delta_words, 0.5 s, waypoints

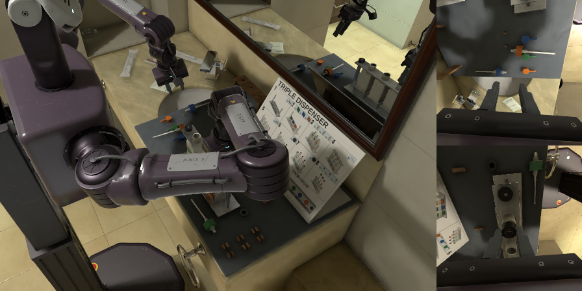R 11 874 750, -10 98 18, -87 0 -50, 25. L -144 850 1064, 11 95 28, -93 20 -31, 34. Base. Camera 1080, 1 73 68, 100 -1 0

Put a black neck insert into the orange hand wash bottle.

R left 1 down 13 close 25 L right 0 B500500500
